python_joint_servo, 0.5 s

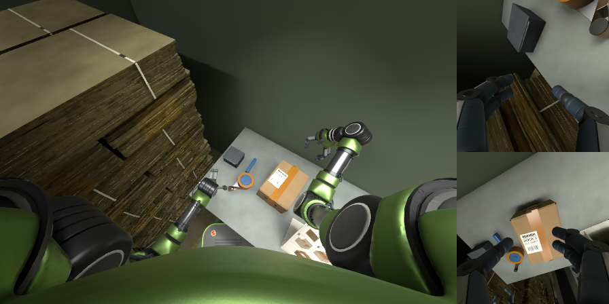R joints 37 17 99 40 -101 123, 509 -450 334, -3 6 -100, -82 -58 -1, 60, tips 0 -39 145, 12 37 146, -12 38 147. L joints -30 -18 104 -6 -77 26, 430 84 162, 77 -6 -64, -63 8 -77, 60, tips 0 39 145, 12 -38 146, -12 -38 147. Torso joints 829. Base. Head 0 60. Camera 99 -1 1038, 50 0 -87, 0 -100 0
right.servo_j([0.643, 0.298, 1.720, 0.701, -1.764, 2.141])
right.gripper.move(0.060)
right.move_thumb(0.000, -0.039, 0.145)
right.move_index(0.012, 0.037, 0.146)
right.move_middle(-0.012, 0.038, 0.147)
left.servo_j([-0.528, -0.320, 1.816, -0.102, -1.343, 0.447])
left.gripper.move(0.060)
left.move_thumb(0.000, 0.039, 0.145)
left.move_index(0.012, -0.038, 0.146)
left.move_middle(-0.012, -0.038, 0.147)
torso.move(0.829)
base.move(0.000, 0.000, 0.000)
head.move(0.002, 1.046)

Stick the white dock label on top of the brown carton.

finish()
